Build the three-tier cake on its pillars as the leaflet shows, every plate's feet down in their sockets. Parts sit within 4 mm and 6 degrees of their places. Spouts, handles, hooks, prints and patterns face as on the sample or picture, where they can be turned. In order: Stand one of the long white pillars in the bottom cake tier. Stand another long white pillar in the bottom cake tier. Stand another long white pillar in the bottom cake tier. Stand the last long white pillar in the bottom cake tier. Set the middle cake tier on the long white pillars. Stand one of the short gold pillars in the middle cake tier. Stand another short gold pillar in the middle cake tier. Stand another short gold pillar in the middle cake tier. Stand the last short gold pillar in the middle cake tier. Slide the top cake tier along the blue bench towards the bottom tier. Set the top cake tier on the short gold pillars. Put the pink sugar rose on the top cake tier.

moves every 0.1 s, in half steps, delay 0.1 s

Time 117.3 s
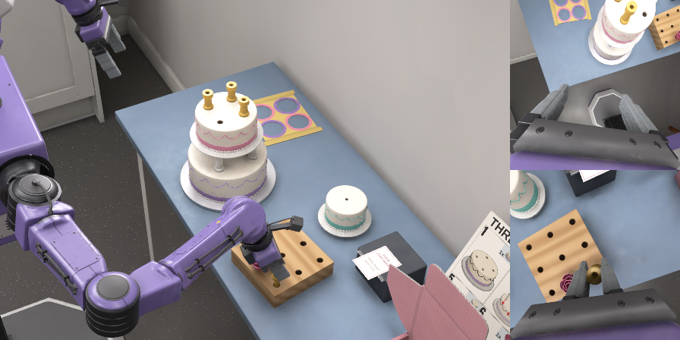C544 R521851533538592512529501404024e444791465 L424793644536593500501500400094e343760699

R490372523
R482370547500498500500e524490518
R469386577e542494534
R460406603500496500500e555496549
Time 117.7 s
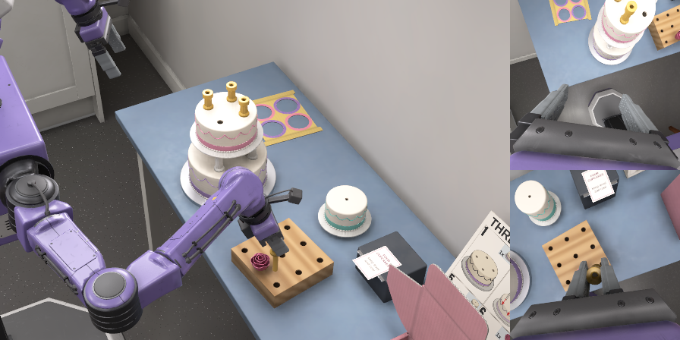C544 R520832537538592512529501404024e445789465 L424793644536593500501500400094e343760699

R453424622e564494561
R449434630500496500500e567494574
R448438631500496500500
R448440631500494500500
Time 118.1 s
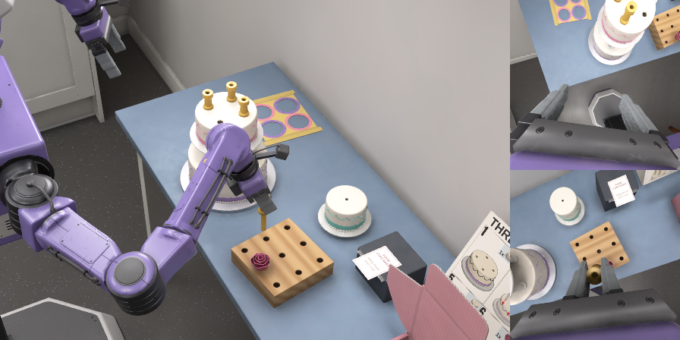C544 R512819556538592513531500405024e454788474 L424793644536593500501500400094e343760699

R448440631
R450440633500494500500
R450438633
R447438633500494500500
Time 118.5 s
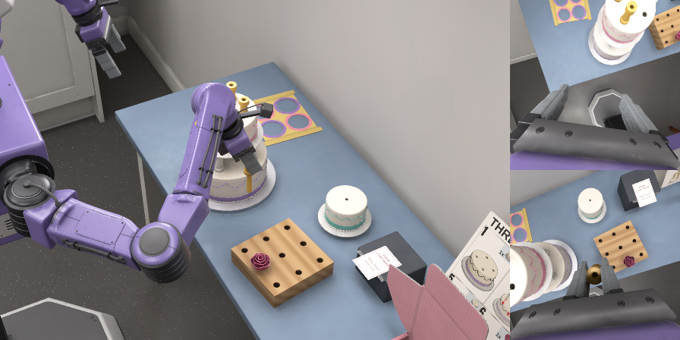C544 R505810577537592514534500406024e464785489 L424793644536593500501500400094e343760699

R447438633
R447440633500494500500
R448440631e512456627
R449442627500496500500e501456624
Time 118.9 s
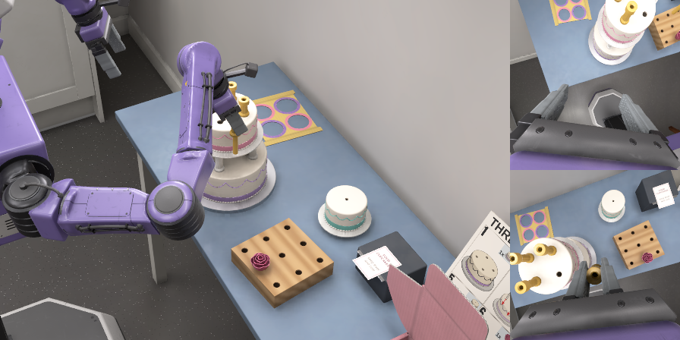C544 R496800598537592514536500407024e469777508 L424793644536593500501500400094e343760699

R455450612501496498500e495466609
R462464594
R474488563
R485506536
